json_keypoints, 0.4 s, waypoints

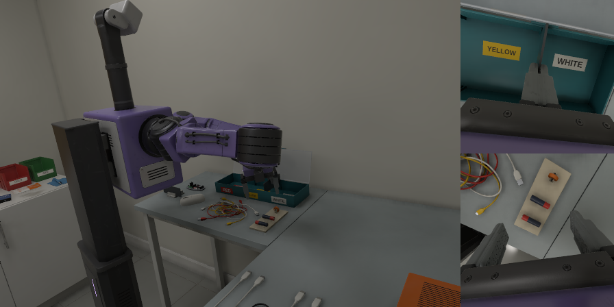R 381 -248 133, 24 16 -96, 76 -64 9, 94. L 596 -90 76, 30 6 -95, 20 -98 0, 2. Base. Camera -335 -1012 573, 59 76 -26, 76 -64 -12
{"right": {"points": [352.4, -267.3, 248.1, 338.1, -211.4, 128.4, 424.8, -284.7, 138.2]}, "left": {"points": [560.6, -97.7, 190.5, 598.3, -101.0, 76.2, 593.9, -79.7, 76.2]}, "base": [0.0, 0.0, 0.000]}

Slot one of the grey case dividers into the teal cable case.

{"right": {"points": [351.8, -267.5, 248.1, 338.5, -211.2, 128.5, 425.1, -284.6, 138.6]}, "left": {"points": [560.2, -98.1, 178.0, 598.5, -100.4, 63.9, 594.4, -80.8, 63.9]}, "base": [-0.4, 0.0, 0.000]}
